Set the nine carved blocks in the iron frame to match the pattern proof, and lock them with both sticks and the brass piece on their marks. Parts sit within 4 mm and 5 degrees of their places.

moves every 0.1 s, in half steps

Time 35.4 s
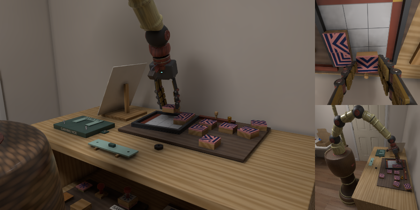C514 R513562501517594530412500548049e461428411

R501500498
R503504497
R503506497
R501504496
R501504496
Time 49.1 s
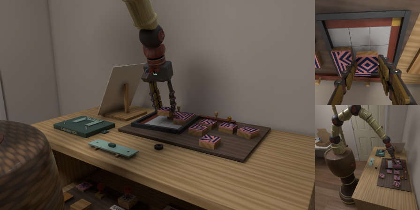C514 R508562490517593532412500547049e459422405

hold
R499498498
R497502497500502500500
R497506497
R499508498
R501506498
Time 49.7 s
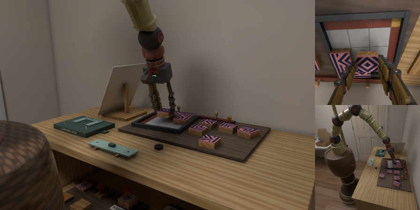C514 R508564490517593531412500548049e459423406

R501506496
R499506496
R499506496
R501504498
R501504498
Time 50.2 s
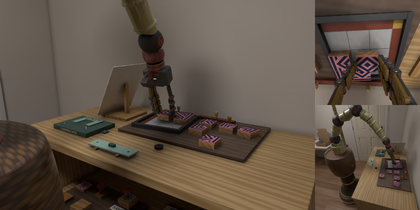C514 R508566490517593531412500548049e459424407

R501506498
R500506500
R502504501
R502502499
R501502498500500500510
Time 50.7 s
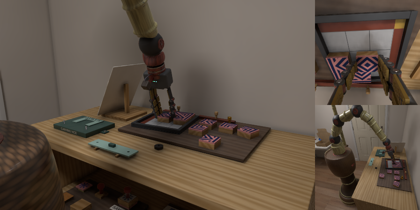C514 R508569490517593531412500548049e460426408

R501500498500500500505
hold
hold
hold
hold
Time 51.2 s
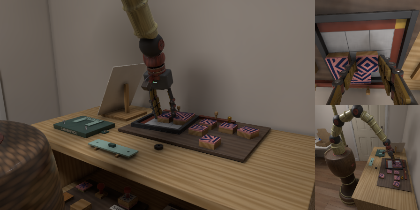C514 R508569490517594531412500548054e460426409

R497494495497502495500
R495492496493504488500
R492492500492506483500
R490492499489508480500
R492490498486512475500
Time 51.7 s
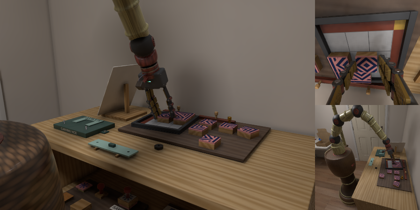C514 R507569490529593524415513551054e455427410

R499490498489510478500
R505492495
R510496493
R513496491
R508498492
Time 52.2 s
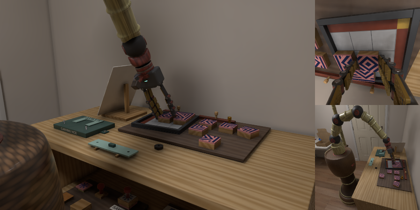C514 R508568490538591518419523554054e452429411

R508496492
R508496492
R508496492
R508496492
R508496494
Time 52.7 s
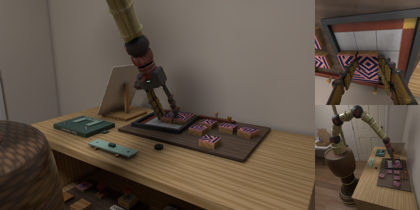C514 R511568488538591518419523554054e453429410

R503496497
R494496498
R492496500
hold
hold
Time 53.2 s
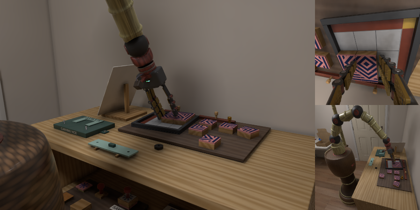C514 R510568488538591518419523554054e452429410

R501494496500500500507
R501474496
R506452493500498500500
R529448479502486501500
R550460462503474505500
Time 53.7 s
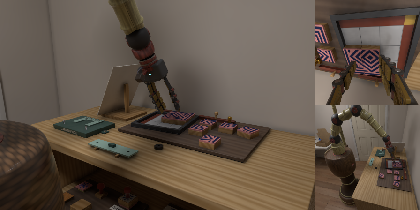C514 R513560487538590520417523551055e453423407

R560474457502470507500
R558482462503472505500
R552490463501474504500
R552490465499474504500
R552490463499472504500
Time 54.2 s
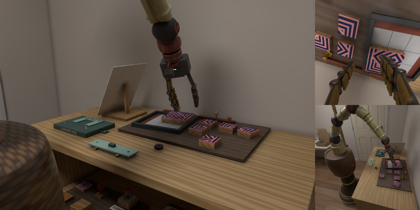C514 R526557478527592529406518530061e465417399

R557490460501470504500
R564492456500466506500
R567494452500464506500
R569494453500464506500
R569496455500464506500
